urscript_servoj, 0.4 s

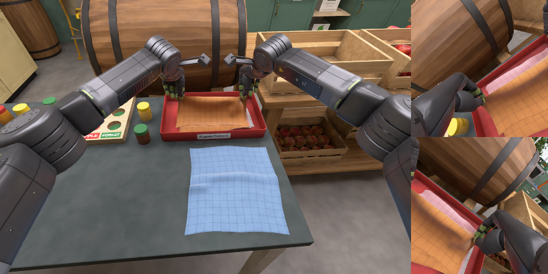R joints 89 25 -81 59 -116 61 -146, 708 -171 91, 0 3 -100, 100 7 0, 0, tips 15 39 123, 18 53 125, 4 54 125, -12 48 122, -27 50 110. L joints 86 9 -72 51 50 -67 42, 708 49 91, 0 -3 -100, -100 3 0, 0, tips 16 -44 125, 21 -55 127, 2 -48 126, -13 -47 122, -28 -49 109. Torso joints 243. Base. Head -3 42. Camera 121 -5 511, 68 -4 -73, -5 -100 0
servoj([1.5573, 0.4397, -1.4052, 1.0263, -2.0318, 1.0605, -2.5479]) # right
rq_move(255) # right
set_thumb([0.015, 0.039, 0.123]) # right
set_index([0.018, 0.053, 0.125]) # right
set_middle([0.004, 0.054, 0.125]) # right
set_ring([-0.012, 0.048, 0.122]) # right
set_little([-0.027, 0.050, 0.110]) # right
servoj([1.5029, 0.1515, -1.2600, 0.8967, 0.8727, -1.1765, 0.7401]) # left
rq_move(255) # left
set_thumb([0.016, -0.044, 0.125]) # left
set_index([0.021, -0.055, 0.127]) # left
set_middle([0.002, -0.048, 0.126]) # left
set_ring([-0.013, -0.047, 0.122]) # left
set_little([-0.028, -0.049, 0.109]) # left
set_torso([0.243])
set_base([0.000, 0.000, 0.0000])
set_head([-0.0522, 0.7340])

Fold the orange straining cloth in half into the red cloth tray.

servoj([1.5693, 0.4535, -1.4030, 1.0556, -2.0300, 1.0806, -2.5369]) # right
set_thumb([0.019, 0.067, 0.109]) # right
set_index([0.019, 0.036, 0.118]) # right
set_middle([0.004, 0.046, 0.121]) # right
set_little([-0.027, 0.051, 0.110]) # right
servoj([1.5140, 0.1652, -1.2609, 0.9271, 0.8799, -1.1986, 0.7497]) # left
set_thumb([0.019, -0.077, 0.108]) # left
set_index([0.019, -0.032, 0.116]) # left
set_middle([0.004, -0.040, 0.121]) # left
set_ring([-0.013, -0.048, 0.122]) # left
set_little([-0.028, -0.050, 0.109]) # left
